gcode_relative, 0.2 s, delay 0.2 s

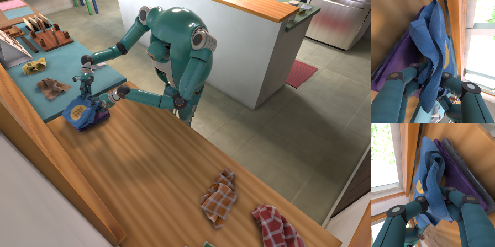R 578 -189 882, 57 63 -52, -36 -38 -85, 0, tips 0 -5 141, 12 11 146, -12 7 145. L 577 -73 882, 58 -62 -53, 37 -38 85, 1, tips 0 7 142, 12 -12 146, -12 -9 145. Base. Camera 820 959 1761, -46 -49 -74, -73 68 0

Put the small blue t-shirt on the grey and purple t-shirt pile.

T1 G91 G1 X-8.4 Y-0.8 Z-11.4 A-0.9 B-2.3 C3.0 S0.0
T2 G91 G1 X-8.5 Y-0.5 Z-11.5 A0.6 B-2.3 C-3.3 S0.0
